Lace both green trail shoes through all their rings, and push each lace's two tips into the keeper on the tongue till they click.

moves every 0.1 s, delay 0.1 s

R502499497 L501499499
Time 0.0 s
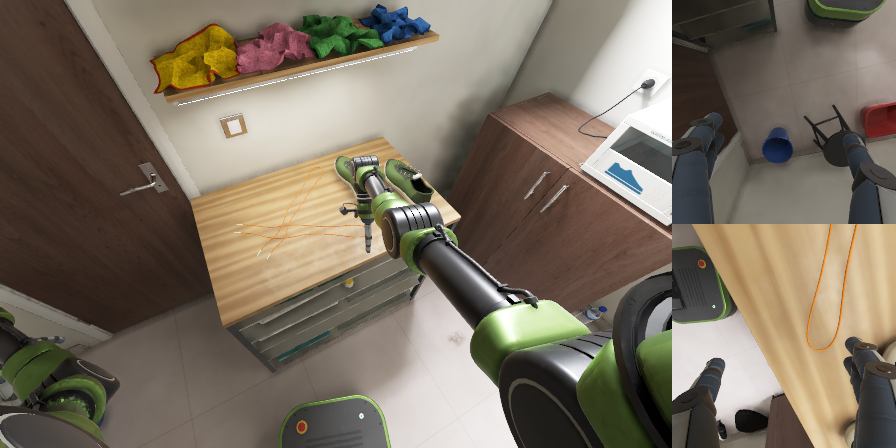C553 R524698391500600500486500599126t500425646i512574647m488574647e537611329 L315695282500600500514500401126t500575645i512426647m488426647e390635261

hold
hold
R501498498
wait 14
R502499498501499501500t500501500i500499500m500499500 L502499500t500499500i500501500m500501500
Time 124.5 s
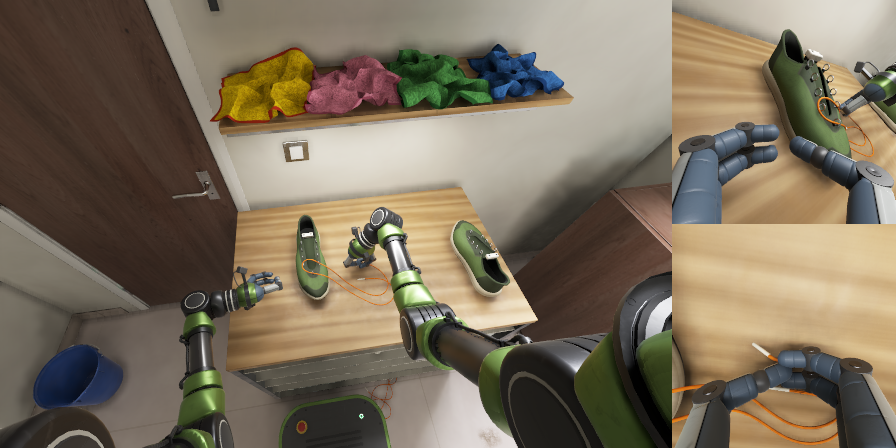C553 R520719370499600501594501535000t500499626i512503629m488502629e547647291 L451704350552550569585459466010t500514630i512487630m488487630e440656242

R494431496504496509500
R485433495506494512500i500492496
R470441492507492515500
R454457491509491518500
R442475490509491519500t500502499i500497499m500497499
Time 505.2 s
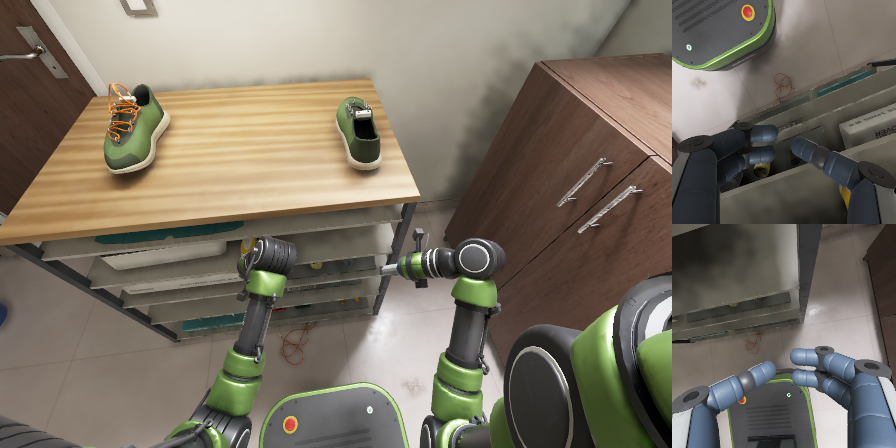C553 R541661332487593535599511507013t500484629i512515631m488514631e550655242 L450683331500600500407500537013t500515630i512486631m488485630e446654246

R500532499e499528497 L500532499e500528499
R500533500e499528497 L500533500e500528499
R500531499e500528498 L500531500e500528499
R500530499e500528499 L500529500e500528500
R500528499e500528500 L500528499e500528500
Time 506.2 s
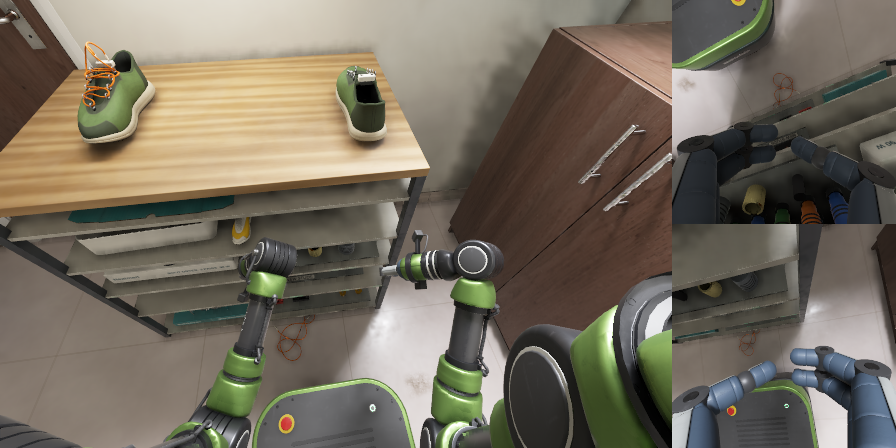C553 R541663333487593535599511506013t500484629i512515631m488514631e550654241 L450684331500600500407500537013t500515630i512486631m488485630e445654246

R500528499e500528500 L500528499e500528500
R500527499e500528501 L500527499e500528500
R500527499e500528501 L500527499e500528500
R500528499e500528500 L500528499e500528500
R500528500e500528500 L500528500e500528500
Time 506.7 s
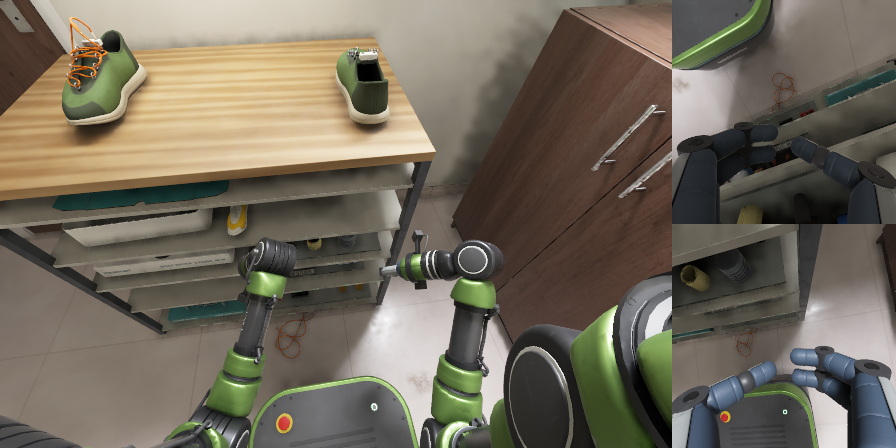C553 R541663332487593535599511506013t500484629i512515631m488514631e550654241 L450684331500600500407500537013t500515630i512486631m488485630e446654246

R500527500e500528501 L500527500e500528500
R500526500e500528501 L500526500e500528501
R500527499e500528500 L500527499e500528500
R500527499e500528500 L500527499e500528500
R500528499e500528500 L499528499e500528500
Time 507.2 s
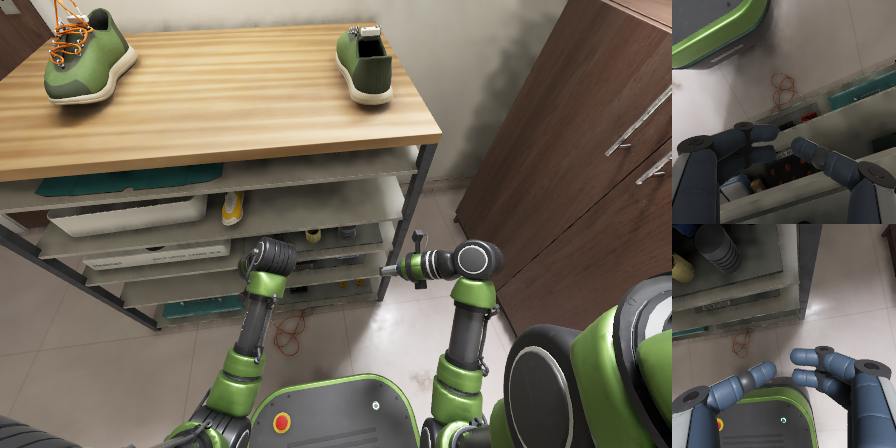C553 R541663332487593535599511506013t500484629i512515631m488514631e550654241 L450684331500600500407500537013t500515630i512486631m488485630e446654246

R500527500e500528501 L499527500e500528500
R500528500e500528500 L500528500e500528500
R500527500e500528501 L500527500e500528501
R500527499e500528500 L500527499e500528500
R500527499e500528500 L500527499e500528500
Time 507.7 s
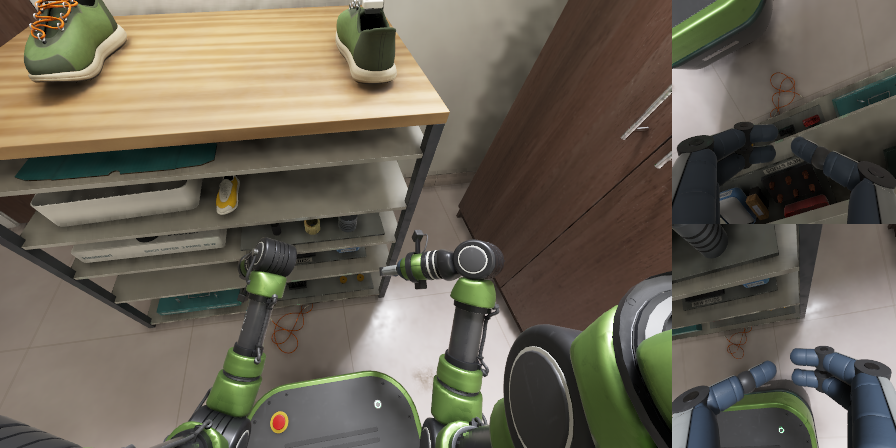C553 R541663333487593535599511506013t500484629i512515631m488514631e550654241 L450684331500600500407500537013t500515630i512486631m488485630e446654246

R500528499e500528500 L500528499e500528500
R500527499e500528500 L500528500e500528500
R500527500e500528500 L500528500e500528500
R499527500e500528500 L500527500e500528500
R499528500e500528500 L500527500e500528500
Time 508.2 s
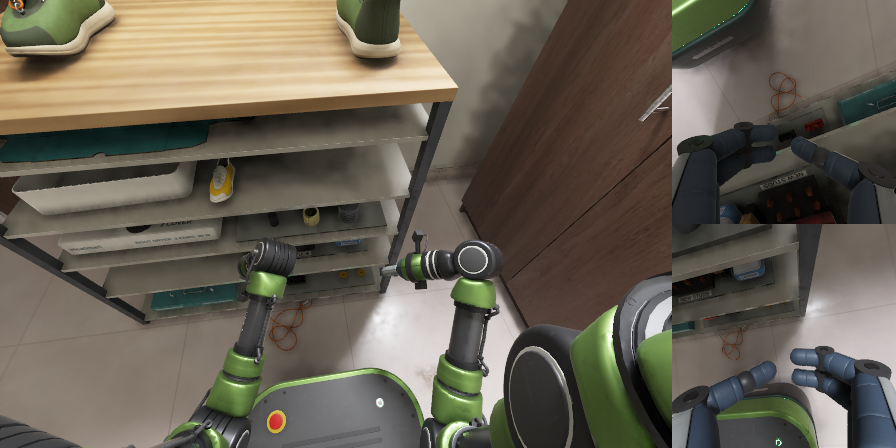C553 R541663332487593535599511506013t500484629i512515631m488514631e550654241 L450684331500600500407500537013t500515630i512486631m488485630e446654246

R500527499e500528500 L500527500e500528500
R500527499e500528500 L500526499e500528500
R500526499e500528501 L500526499e500528500
R500524500e501528502 L500524499e500528501
R500521500e501528504 L500521500e501527502
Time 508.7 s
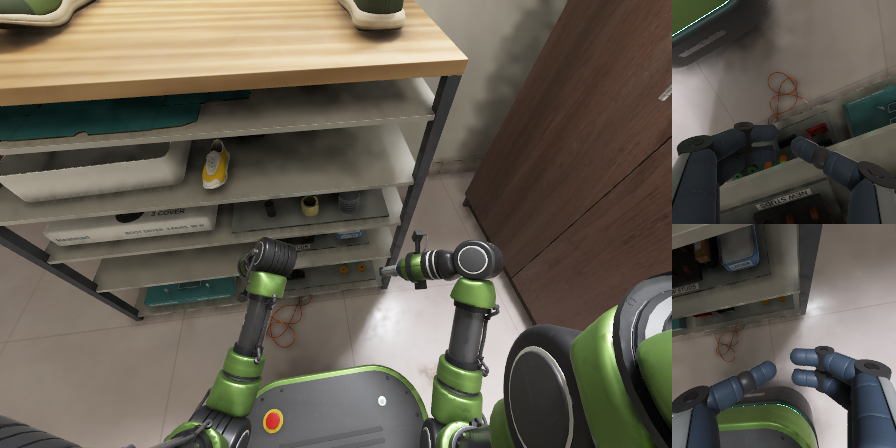C553 R541662332487593535599511506013t500484629i512515631m488514631e550654241 L450684331500600500407500537013t500515630i512486631m488485630e446654246

R500516500e501523504 L500517500e501522502
R500512499e501516502 L500512500e500516501
R500507499e500509501 L500508500e500509500
hold
hold
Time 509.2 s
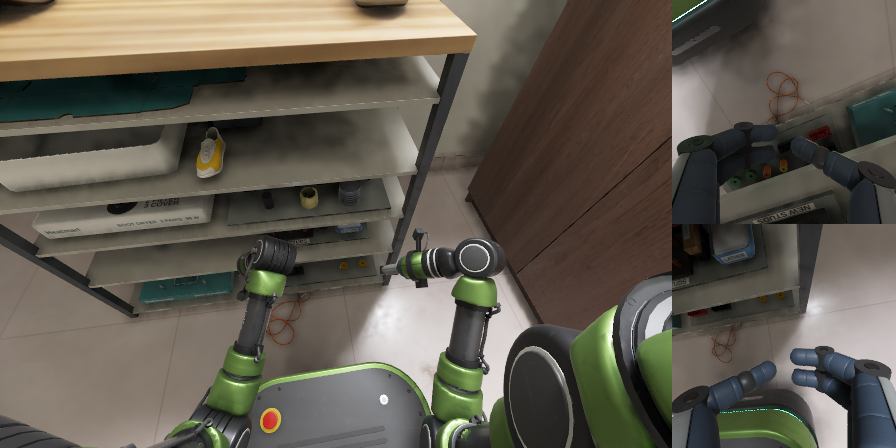C553 R541661332487593535599511507013t500484629i512515631m488514631e550655242 L450682332500600500407500537013t500515630i512486631m488485630e446655247

hold
L500500499
hold
R500500500
L500502499500501500500
L500511496500504500500
L500524493500509500500
L499543487500515500500
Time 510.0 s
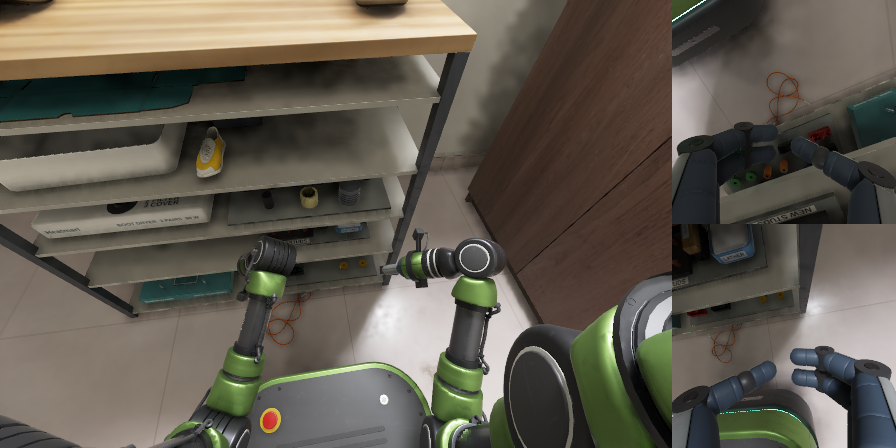C553 R541661332487593535599511506013t500484629i512515631m488514631e550656242 L450683331500600500407500538013t500515630i512486631m488485630e445655246

L499559482500521500500
L499570478500525500500
L500576476500527499500
L500578476501528499500
L500579476501529499500
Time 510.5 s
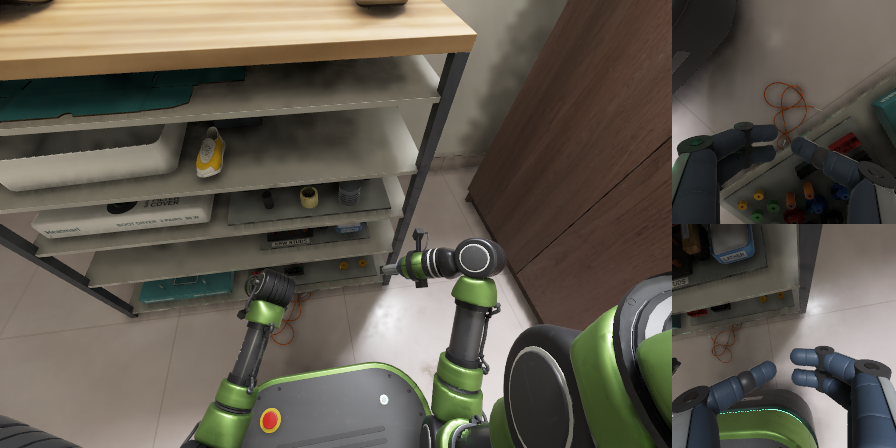C553 R541661332487593535599511506013t500484629i512515631m488514631e550656242 L450706325499600499422500562013t500515630i512486631m488485630e442656231

L500578476501528499500
L500574477501527500500
L500563480501523500500
L500549484501518500500
L500530490501511499500
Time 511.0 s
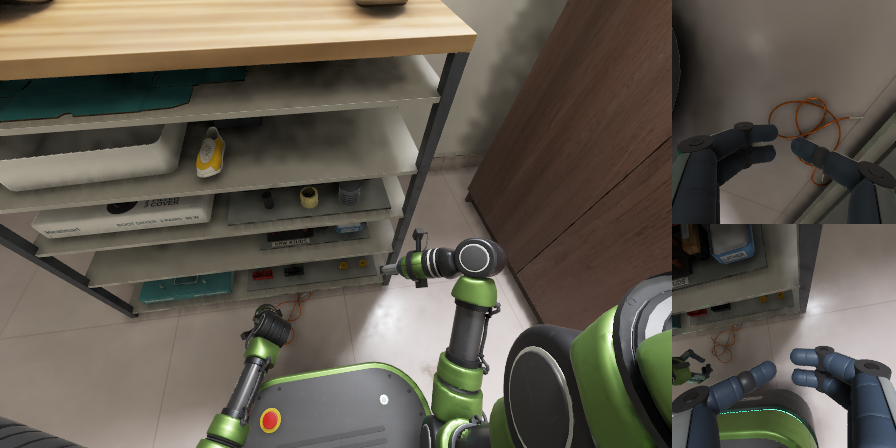C553 R541661333487593535599511506013t500484629i512515631m488514631e550656242 L450737316499600499450500587013t500515630i512486631m488485630e439655221

hold
hold
L500501499
L500500500500500500500
hold
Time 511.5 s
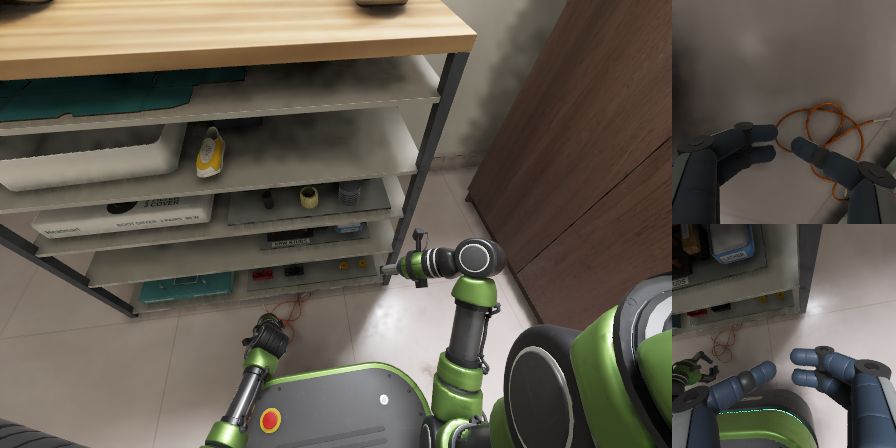C553 R541661333487593535599511506013t500484629i512515631m488514631e550656242 L450744313500600500459500591013t500515630i512486631m488485630e439655220

hold
L500499503 B498500500
L499499505 B495500500
L499499508 B493500500
L498499511 B491500500
L498500514 B489500500
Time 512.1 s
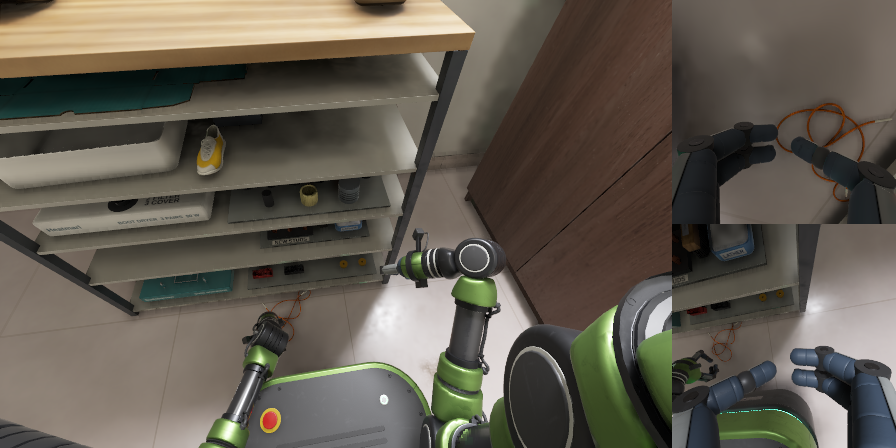C553 R541661333487593535599511506013t500484629i512515631m488514631e550656243 L450744315500600500459500591013t500515630i512486631m488485630e439655221

L497500516 B487500500
L497500518 B486500500
L497499519 B485500500
L497500519 B485500500
L497499520 B485500500
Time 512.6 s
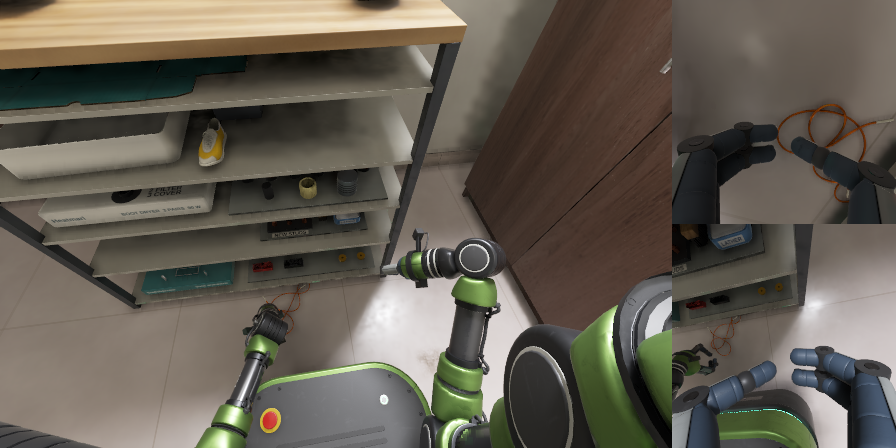C553 R541661332487593535599511506013t500484629i512515631m488514631e550656243 L448744322500600500459500591013t500515630i512486631m488485630e441656227

L497499520 B485500499
L497499520 B485500499
L497499519 B487500500
L498499517 B488500500
L498500515 B490500500
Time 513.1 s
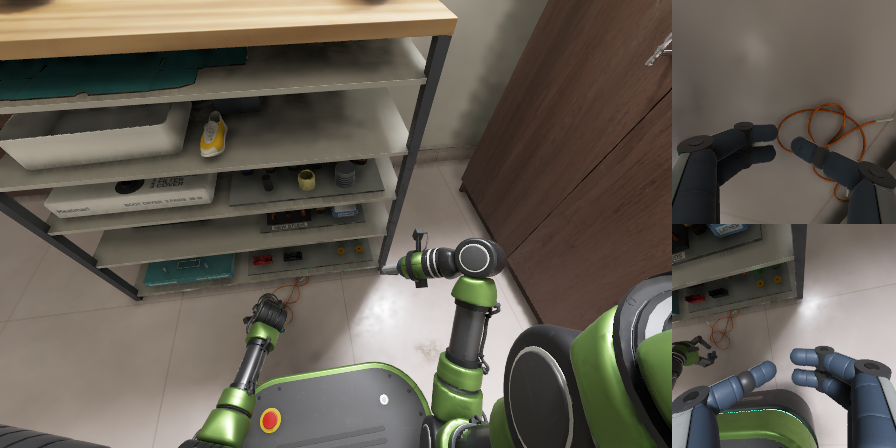C553 R541661333487593535599511506013t500484629i512515631m488514631e550656243 L447744330500600500459500591013t500515630i512486631m488485630e442656235

L498499512 B492500500
L498500509 B494500500
L499500506 B496500500
hold
L500499502
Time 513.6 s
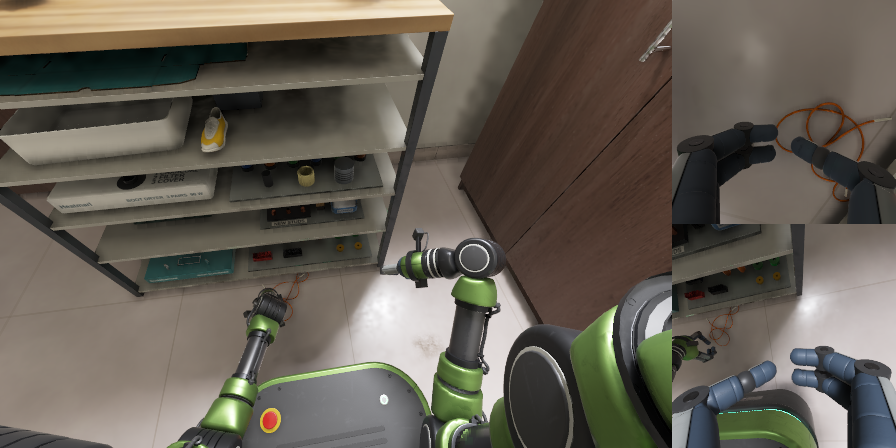C553 R541661333487593535599511506013t500484629i512515631m488514631e550656242 L447744334500600500459500591013t500515630i512486631m488485630e443656239

hold
hold
hold
L499508501500493500500t500498500i500502500m500503500
L498517503500486500500t500497498i500502499m500502499
L497526504500479500500t500498500i500502500m500502500
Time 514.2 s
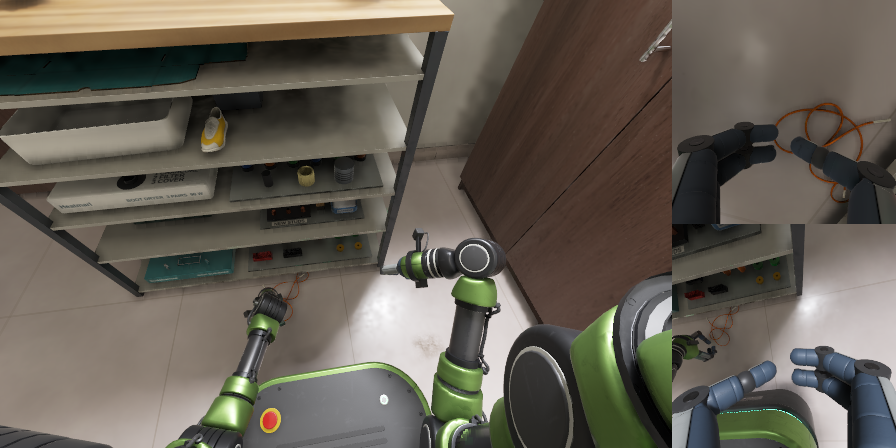C553 R541661333487593535599511506013t500484629i512515631m488514631e550656242 L446746334500600500456500590011t500515630i512486631m488486630e443656239

L497529505500476500500t500497498i500502499m500502499
L497528504500479500500t500501500i500500501m500499500
L498524503500485500500t500500501i500500501m500500501
L499520502m500500501
L500516501t500500501
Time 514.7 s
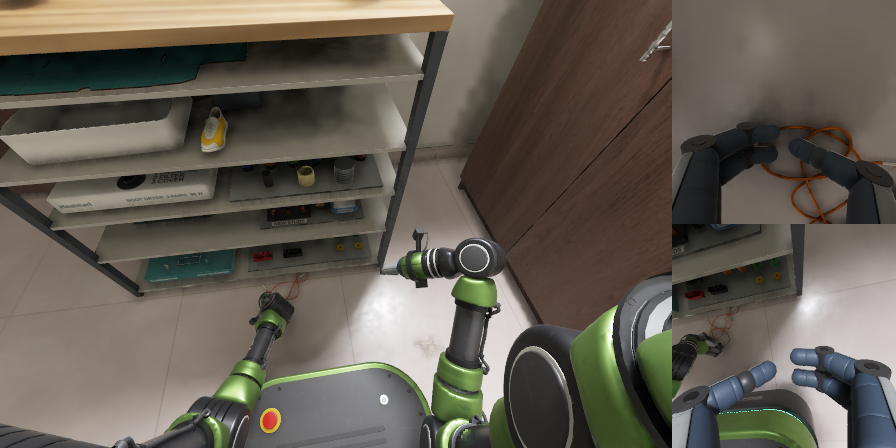C553 R541661332487593535599511506013t500484629i512515631m488514631e550656242 L445757336501600500433501574008t500513629i512488631m488487630e445655250

L500510500
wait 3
L500502499500500500500i500501499
Lt500502501
Lt500502502
hold
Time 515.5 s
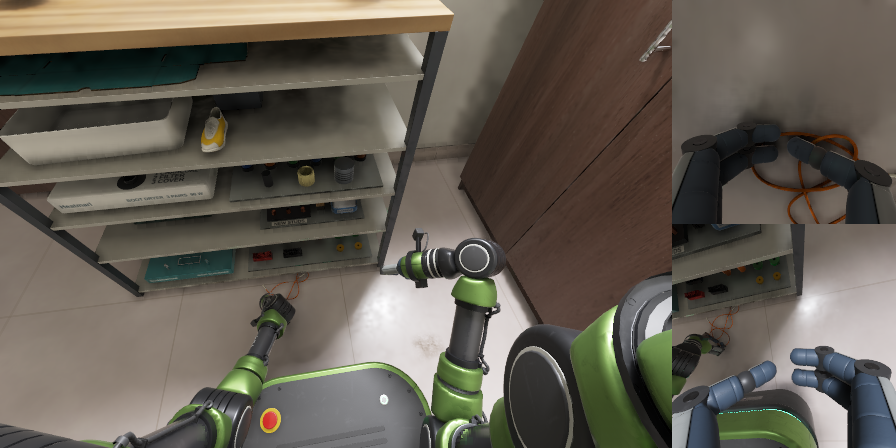C553 R541661333487593535599511506013t500484629i512515631m488514631e550656242 L445760336500600500432500573006t500512628i512488630m488488631e446654254

Lt500497502i500505500m500505500
Lt500497501
Lt500496501m500505500
Lt500496500i500505500m500505500
Lt500496501i500505500m500505500
L501502497t500496501i500505500m500505500
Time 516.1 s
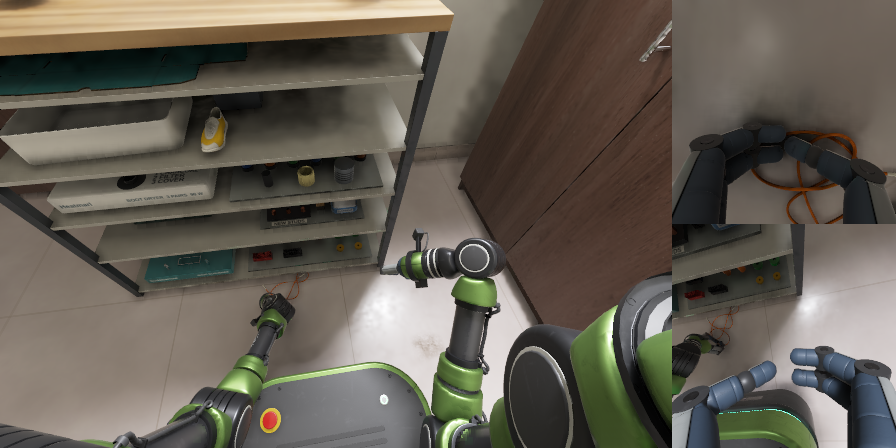C553 R541661333487593535599511506013t500484629i512515631m488514631e550656242 L445759337500600500432500573000t500508629i512493630m488493631e446654254

Lt500496501i500505500m500505500
Lt500495500
Lt500495500
Lt500495497i500504497m500504497
Lt500491494i500508495m500508495
Lt500487491i500511493m500511493
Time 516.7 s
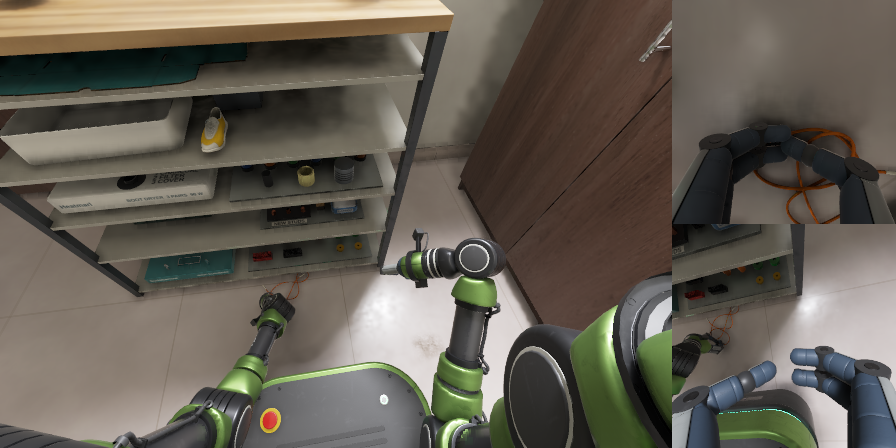C553 R541661333487593535599511506013t500484629i512515631m488514631e550656242 L445759337500600500432500573000t500506630i512498632m488498632e446654254

hold
Lt500489492
L500499498
L500495498
L501486499500498500500
L502474501500494500500
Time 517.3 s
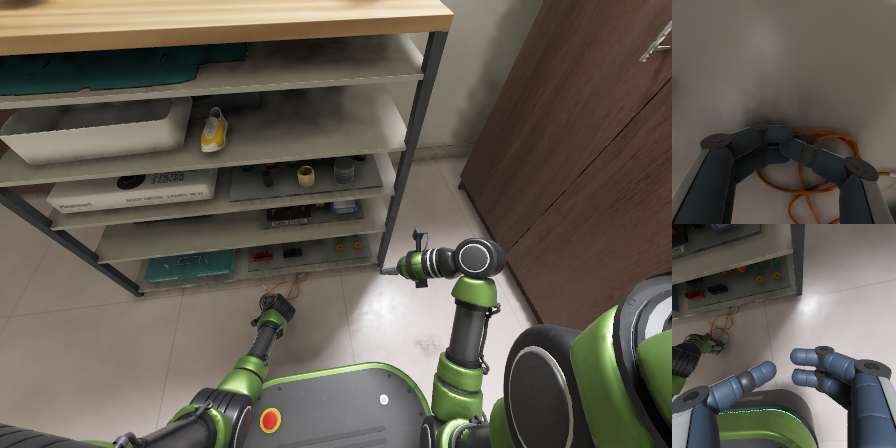C553 R541661332487593535599511506013t500484629i512515631m488514631e550656242 L445759336500600500432500573000t500504628i512499631m488500630e446654253

L503464502500490500500
L504457503500486500500
L504454503500484500500
L505452504500483500500
L505452504500482500500
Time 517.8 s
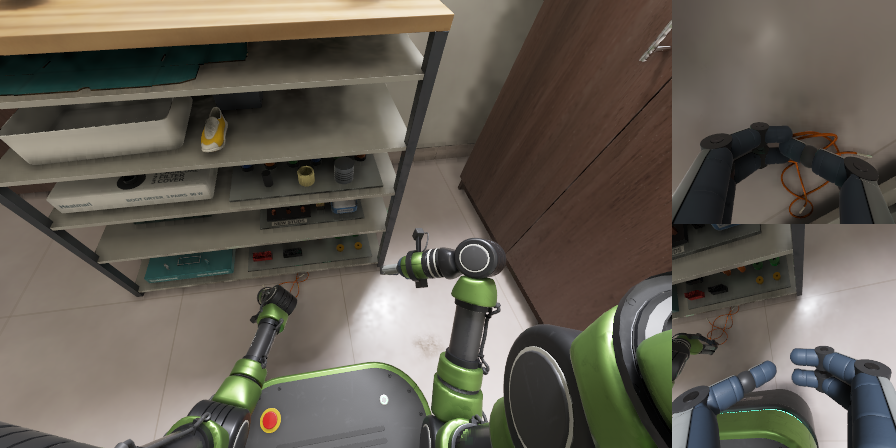C553 R541661332487593535599511506013t500484629i512515631m488514631e550656242 L446746337500600500422500563000t500504628i512499631m488500630e445655248

L505452504500482500500
L504454504499483500500
L504459504499486500500
L503470502499489500500
L502482501
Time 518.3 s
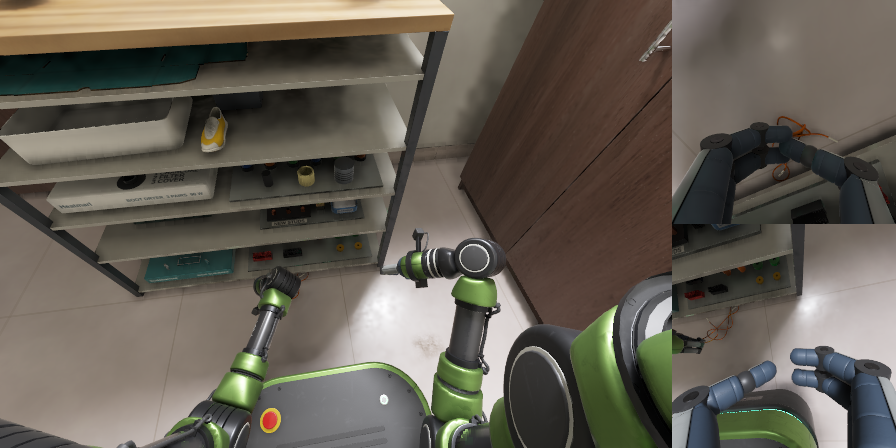C553 R541661332487593535599511506013t500484629i512515631m488514631e550656242 L448727339500600500410500543000t500504628i512499631m488500630e446655248

L501492500500497500500
hold
hold
hold
hold
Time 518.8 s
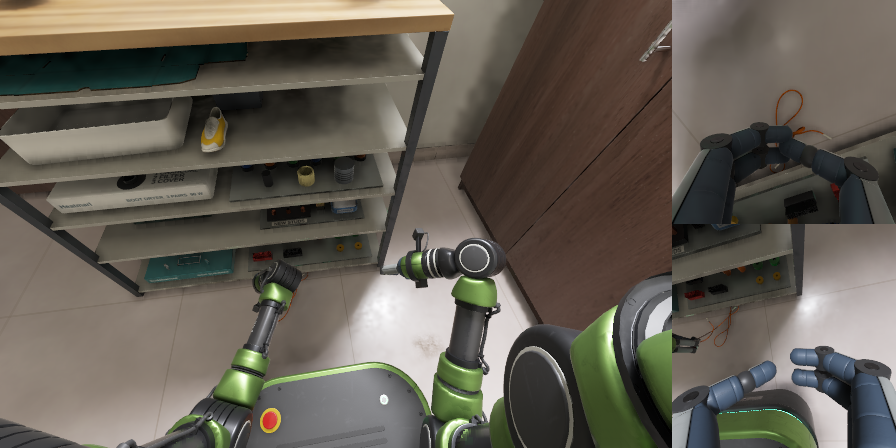C553 R541661332487593535599511506013t500484629i512515631m488514631e550656242 L449723339500600500407500538000t500504628i512499631m488500630e446655249

hold
hold
hold
hold
hold
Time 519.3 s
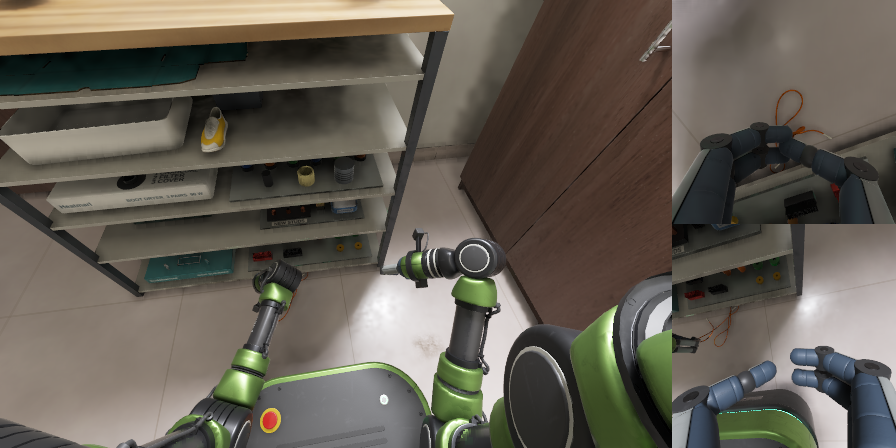C553 R541661332487593535599511506013t500484629i512515631m488514631e550656242 L449723339500600500407500538000t500504628i512499631m488500630e446655249

L492504495500493500500
L483510488500486500500
L469519478500474500500
L458526471500465500500
L450531465500458500500
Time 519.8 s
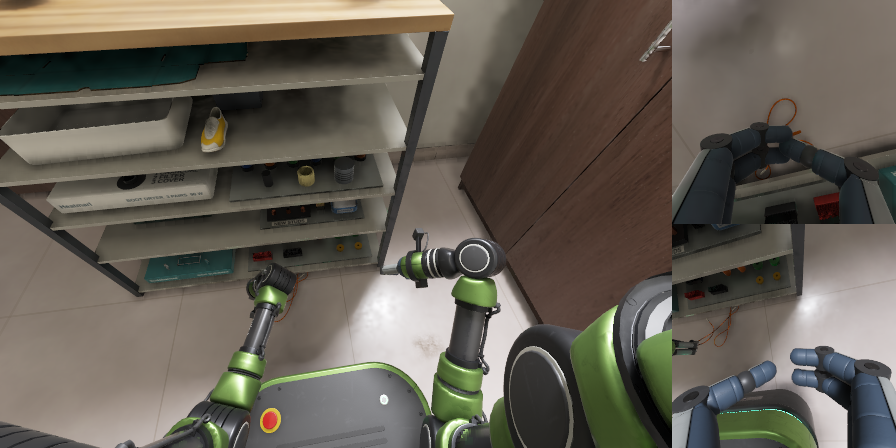C553 R541661332487593535599511506013t500484629i512515631m488514631e550656242 L443726335500600500402500520000t500504628i512499631m488500630e445655248

L446534462500454500500
L444535460500453501500
L443535459500452501500
L444534459499452501500
L446531461500453501500
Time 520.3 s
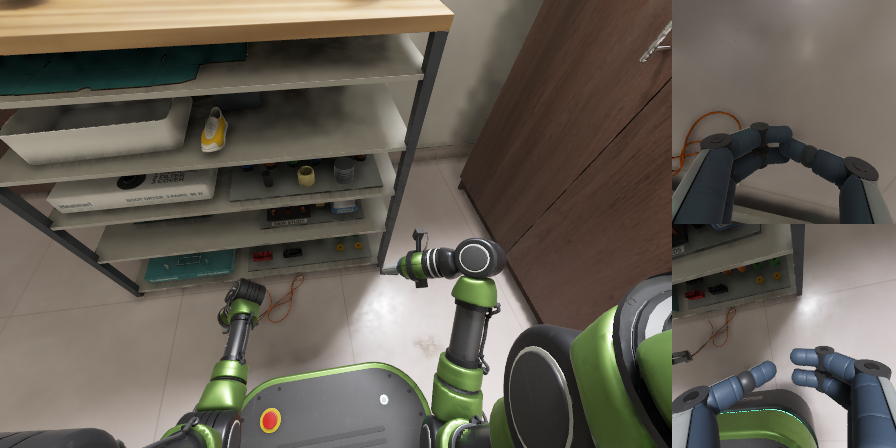C553 R541661332487593535599511506013t500484629i512515631m488514631e550656242 L420741319501600500410501457000t500504628i512499631m488500630e442655246

L450527462499454501500
L453523463500456501500
L457519465500458500500
L461516466500460500500
L465513469499463500500
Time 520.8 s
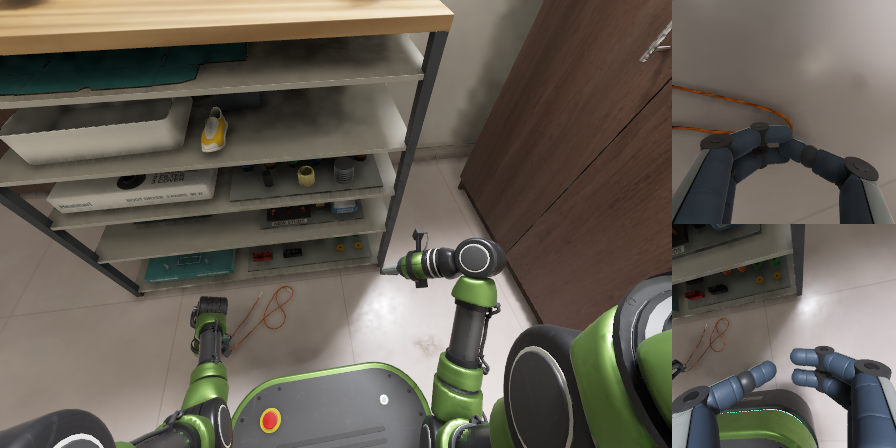C553 R541661332487593535599511506013t500484629i512515631m488514631e550656242 L401751304501600501452501412000t500504628i512499631m488500630e438655249

L470513473499467501500
L479515481499477501500
L488516489500486501500
L495512495500494500500
hold
